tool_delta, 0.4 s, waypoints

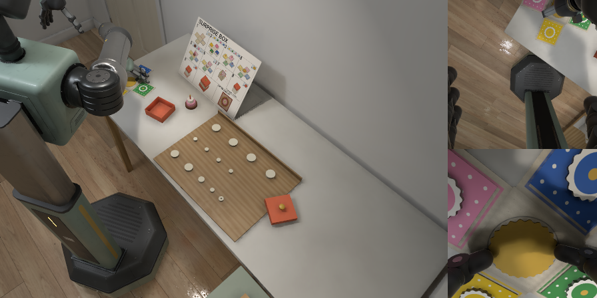R -465 1245 1290, 1 100 -1, 99 -1 16, 58, tips 0 -38 132, 23 92 138, 0 38 134, -23 93 137. L -626 856 1194, 0 100 0, 95 0 -31, 126, tips 0 76 145, 23 -74 147, 0 -74 147, -23 -74 147. Base. Camera 1252, 1 82 58, 100 -1 0

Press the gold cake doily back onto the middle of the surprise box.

R498499497500500500512t500492510i500504497m500506510r500504497 L499500499500500500500 B500500500
